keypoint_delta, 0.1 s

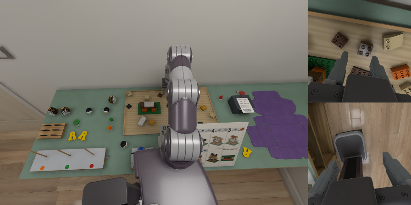R 388 629 -179, 0 100 0, 16 0 -99, 94. L 99 796 608, -1 100 0, 100 1 4, 48. Base. Head 81 57. Camera 868, 0 84 55, 100 0 0

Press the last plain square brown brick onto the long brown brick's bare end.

R500500500 L512516506503500495503501509 B500500500 E499500
